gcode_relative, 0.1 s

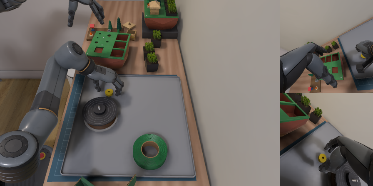R 604 27 42, 0 0 -100, 98 -21 -1, 58, tips 17 10 124, 27 84 125, 6 84 124, -16 84 121. L 571 198 251, 0 0 -100, -100 0 0, 96, tips 17 13 122, 29 -106 123, 6 -107 125, -18 -107 121. Camera 565 -545 670, 19 62 -76, 96 -28 2

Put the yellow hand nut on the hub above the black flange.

T1 G91 G1 X0.0 Y0.1 Z-5.6 A0.0 B0.0 C0.0 S35.3
T1 M100 (thumb) 0.0 3.0 0.0
T1 M100 (index) -0.2 -3.3 0.0
T1 M100 (middle) 0.0 -3.7 0.0
T1 M100 (ring) 0.2 -3.3 0.0
T2 G91 G1 X0.0 Y-0.3 Z0.0
